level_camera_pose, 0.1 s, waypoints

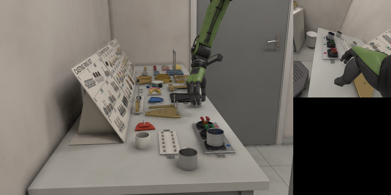R 206 331 1046, 9 99 -14, -55 -7 -84, 63, tips 15 8 125, 24 85 125, 6 85 125, -10 40 66. Base. Camera 406, -1 28 96, 100 4 0
R552583511509599486445493416063t500500500i500500500m500500500r500500500 B500500500

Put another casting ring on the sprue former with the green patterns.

R552581525513598485447494415063t500501500r500500499 B500500499
